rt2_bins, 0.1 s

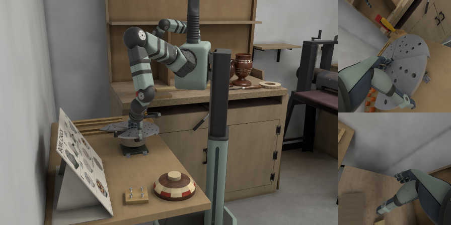R 416 -343 326, 0 -2 -100, 99 -17 1, 81, tips 13 -10 103, 18 89 104, 3 90 105, -11 90 102. L 249 364 109, 3 -9 -100, -51 86 -9, 81, tips 13 20 98, 18 -98 99, 4 -98 101, -11 -94 100. Base. Camera -151 1638 654, 18 -93 -32, -98 -20 1

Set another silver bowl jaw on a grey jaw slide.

0 128 128 128 128 128 128 0 128 128 128 128 128 128 128 128 128 128 128 128 128 128 127 128 128 128 0 128 128 128 128 128 128 128 128 128 128 128 128 128 128 128
